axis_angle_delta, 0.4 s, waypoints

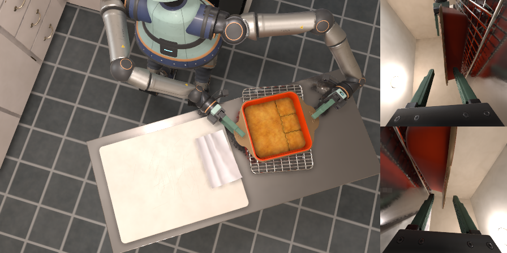R 400 361 70, 47 88 0, 0 0 100, 48. L 261 602 76, 82 -57 2, 2 -1 -100, 48. Camera 631 234 1251, -17 -5 -98, -28 96 0

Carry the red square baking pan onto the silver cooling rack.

right position: -1.3 -2.4 0.1
left position: -0.6 -0.7 0.1; rotation: 0.14 0.44 0.89 3.7; gripper: 6.9
